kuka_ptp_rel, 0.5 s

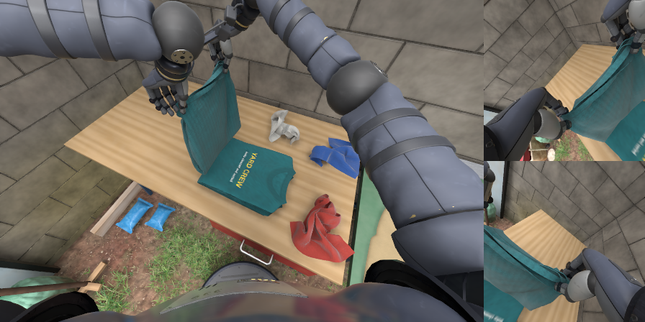R joints 88 5 -61 42 83 -74 -26, 701 8 1187, 0 0 -100, 51 86 0, 2, tips 18 33 125, 23 51 126, 4 48 126, -13 47 122, -28 49 109. L joints 118 26 -107 109 81 -97 120, 518 117 1187, 0 0 -100, -74 -67 0, 0, tips 14 -38 124, 21 -54 127, 7 -52 127, -13 -47 121, -27 -49 109. Torso joints 795. Base. Head -5 55. Camera 122 -6 1495, 57 -5 -82, -9 -100 0

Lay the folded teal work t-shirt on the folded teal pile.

R: PTP_REL {A1 -2.99, A2 -0.94, A3 -1.02, A4 0.39, A5 -2.08, A6 3.42, A7 1.73}
R: GRIP(0.0)
L: PTP_REL {A1 -2.58, A2 1.31, A3 -3.15, A4 1.74, A5 -3.74, A6 2.87, A7 1.83}
